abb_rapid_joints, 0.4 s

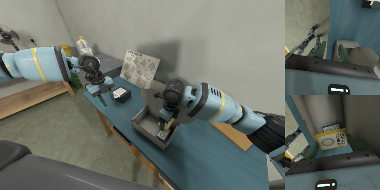R joints 93 19 -78 99 75 -101 14, 453 -49 131, 2 -3 -100, 89 -45 4, 89. L joints 133 53 -118 104 -68 73 -82, 467 266 202, -4 -19 -98, 82 -57 8, 40. Torso joints 474. Base. Camera 150 17 563, 74 15 -66, 20 -98 0
T_ROB_R: MoveAbsJ [92.5,19.0,-77.9,98.8,75.3,-100.6,13.7], vmax, fine, tool0;
T_ROB_R: g_MoveTo 88.9;
T_ROB_L: MoveAbsJ [132.5,53.3,-118.0,104.0,-67.6,73.1,-81.8], vmax, fine, tool0;
T_ROB_L: g_MoveTo 40.2;
Set_torso [474.2];
Set_base [0.0,0.0,0.0];

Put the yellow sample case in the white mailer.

T_ROB_R: MoveAbsJ [88.8,8.9,-82.1,83.1,68.6,-93.5,9.1], vmax, fine, tool0;
T_ROB_R: g_MoveTo 69.1;
Set_base [0.0,0.1,0.0];
